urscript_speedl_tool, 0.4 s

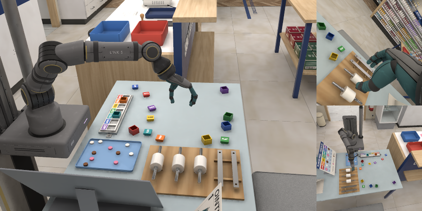R 56 588 1005, -4 100 0, 98 4 -17, 53, tips 13 7 104, 18 71 105, 3 72 105. Base. Camera 1682, -3 51 86, 100 5 0

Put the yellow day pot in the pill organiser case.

speedl(in_tool([0.140, 0.136, 0.098, -0.04, -0.01, -0.89]), a=5)
rq_move(88)
set_thumb([0.000, 0.000, 0.000])
set_index([0.000, 0.000, 0.000])
set_middle([0.000, 0.000, 0.000])
set_base([0.000, 0.000, 0.000])
